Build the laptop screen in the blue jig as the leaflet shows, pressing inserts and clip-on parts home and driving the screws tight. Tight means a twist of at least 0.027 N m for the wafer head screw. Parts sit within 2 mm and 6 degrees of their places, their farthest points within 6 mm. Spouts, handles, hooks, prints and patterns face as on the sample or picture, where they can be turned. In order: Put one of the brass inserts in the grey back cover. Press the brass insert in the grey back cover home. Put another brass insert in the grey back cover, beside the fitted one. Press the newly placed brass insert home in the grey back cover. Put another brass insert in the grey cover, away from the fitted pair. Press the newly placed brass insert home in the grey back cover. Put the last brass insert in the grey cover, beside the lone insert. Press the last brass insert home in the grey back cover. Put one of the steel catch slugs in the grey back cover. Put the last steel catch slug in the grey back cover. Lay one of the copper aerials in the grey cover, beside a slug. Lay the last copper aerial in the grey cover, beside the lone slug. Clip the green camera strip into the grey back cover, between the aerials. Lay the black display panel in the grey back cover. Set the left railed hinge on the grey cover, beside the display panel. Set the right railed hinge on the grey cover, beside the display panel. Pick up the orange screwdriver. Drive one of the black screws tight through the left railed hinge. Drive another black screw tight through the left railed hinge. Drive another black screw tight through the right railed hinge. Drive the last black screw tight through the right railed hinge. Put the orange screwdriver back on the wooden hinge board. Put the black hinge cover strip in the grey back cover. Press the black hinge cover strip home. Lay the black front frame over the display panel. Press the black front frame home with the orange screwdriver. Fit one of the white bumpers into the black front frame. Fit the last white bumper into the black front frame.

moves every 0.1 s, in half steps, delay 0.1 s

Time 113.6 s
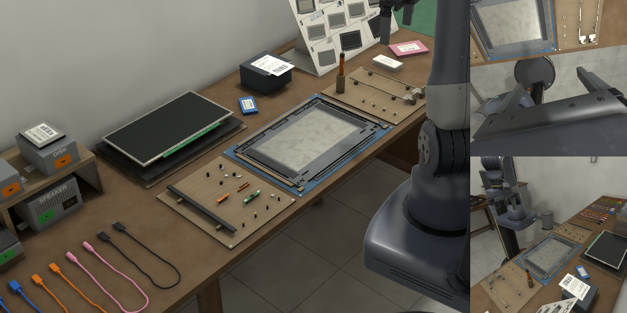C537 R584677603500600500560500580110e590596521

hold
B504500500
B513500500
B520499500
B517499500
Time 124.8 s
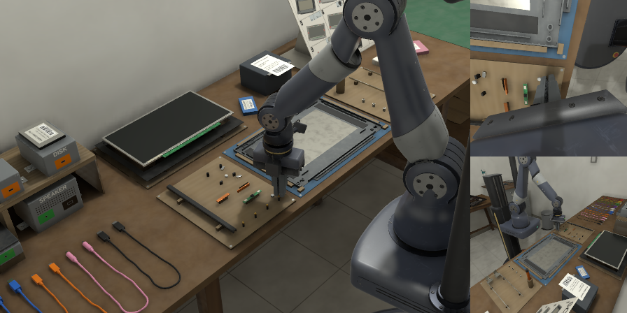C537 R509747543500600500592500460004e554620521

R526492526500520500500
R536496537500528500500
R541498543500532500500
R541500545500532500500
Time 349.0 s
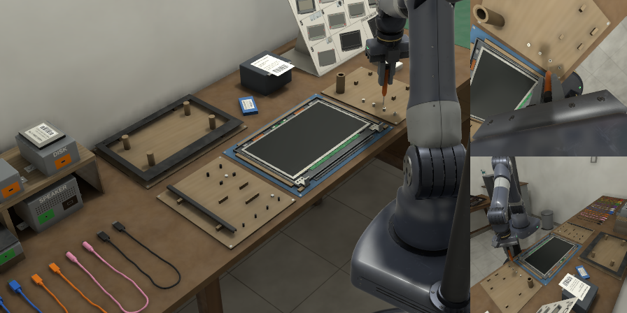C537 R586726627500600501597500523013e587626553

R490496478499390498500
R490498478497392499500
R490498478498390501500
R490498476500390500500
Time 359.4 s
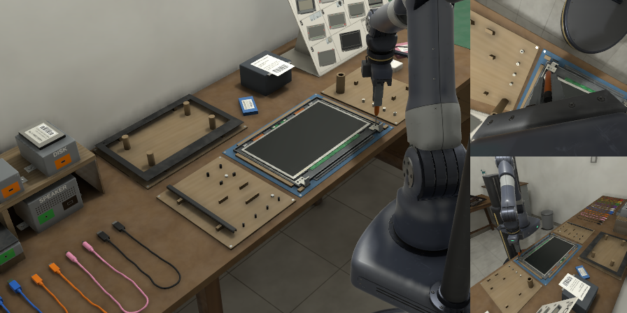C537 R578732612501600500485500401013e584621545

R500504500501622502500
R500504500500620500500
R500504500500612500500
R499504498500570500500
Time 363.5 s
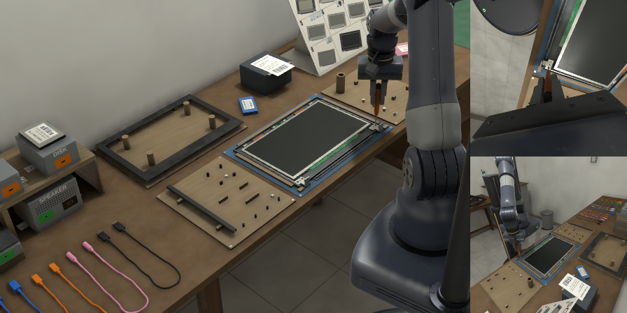C537 R578732612500600500401500516013e584621545

R502504499500616500500
R502504499500620500500
R501504497500622500500
R501504497500622500500
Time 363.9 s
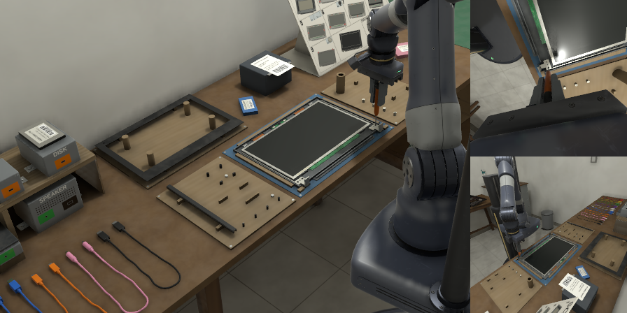C537 R578732612500600500441500581013e584621545

R499504498500622500500
R499504498498622501500
R499504498499620503500
R499504498501622502500
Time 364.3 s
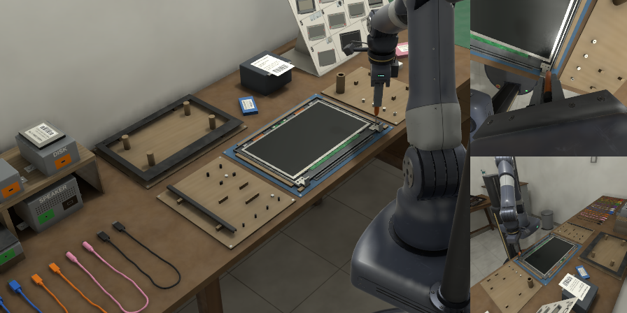C537 R578732612500600500526500597013e584621545

R499504498500622500500
R499504498498622501500
R499504498501622502500
R499504498501622502500
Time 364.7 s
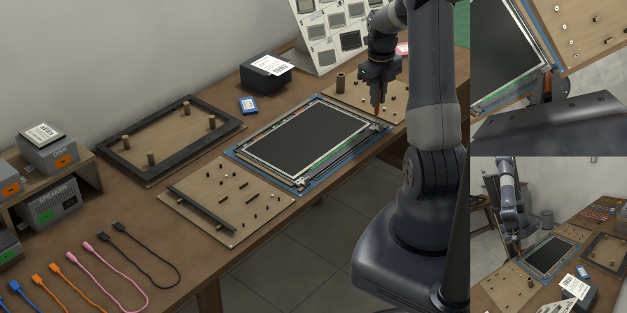C537 R578732612500600501592499540013e584621545

R499504498501622502500
R500504500499624503500
R500504500498620501500
R500504500500620500500
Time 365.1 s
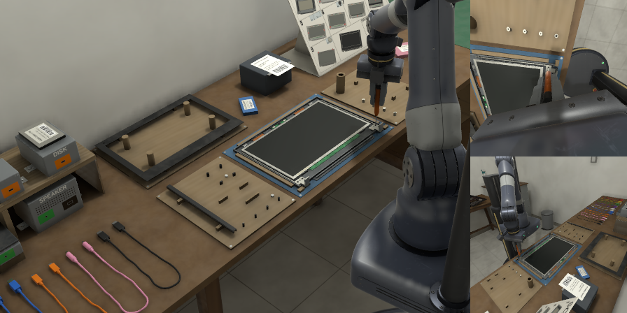C537 R578732612500600501588500453013e584621545

R499502498502622499500
R500502500501624502500
R500502500501622502500
R500502500500620500500
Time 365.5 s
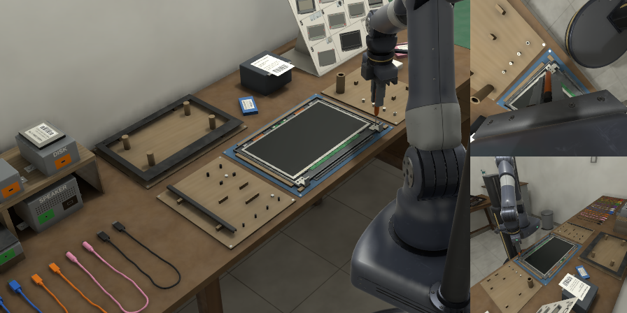C537 R578732612501600500518500402013e584621545

R500502500500620500500
R500502500500622500500
R500502500500624500500
R500502500500614500500
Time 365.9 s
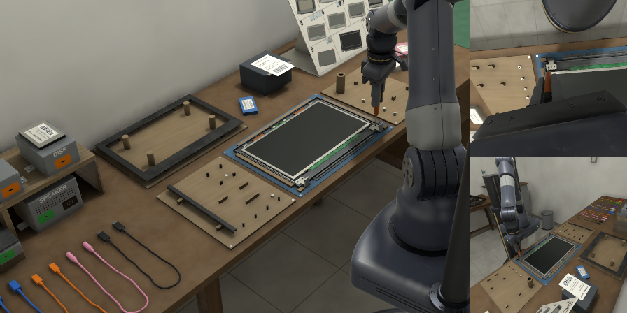C537 R578732612501600500435500424013e584622546

R502502499500570500500
R502502499500528500500
hold
R499502498500502500500
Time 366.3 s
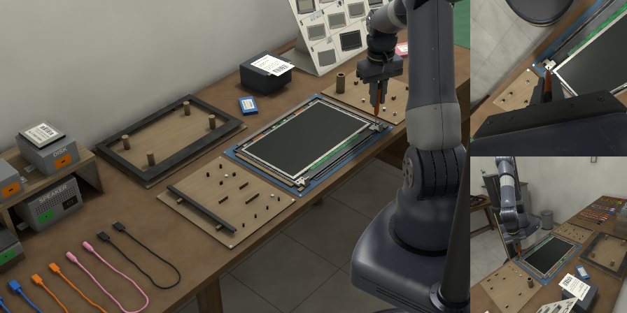C537 R578732612500600499405500468013e584622546

hold
R500498500
R500494500500492500500
R500494500500450500500
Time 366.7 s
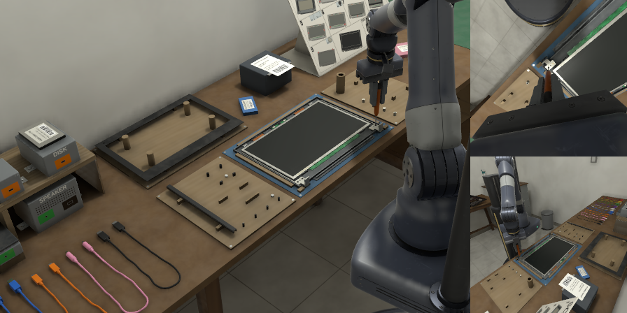C537 R578732612500600499405500469013e584622546

R499496498500406500500
R499498498500386500500
R502498499500382500500
R502500499500380500500
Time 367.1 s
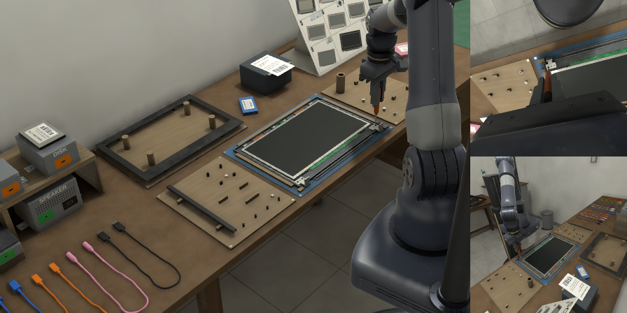C537 R578731612501600500438500422013e584621545

R499500498500380500500
R499500498500380500500
R500498500500380500500
R502498499500382500500
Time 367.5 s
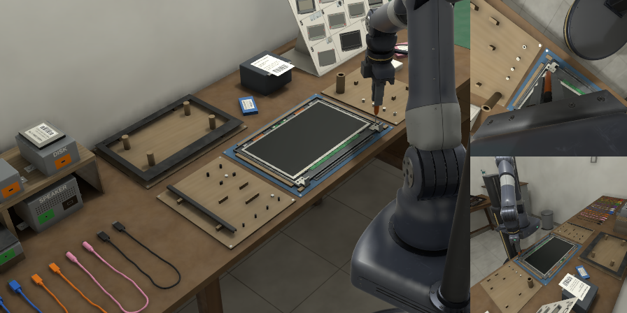C537 R578731612501600500523500403013e584621545

R501498497500380500500
R501500497500380500500
R502500499500380500500
R502500499500380500500
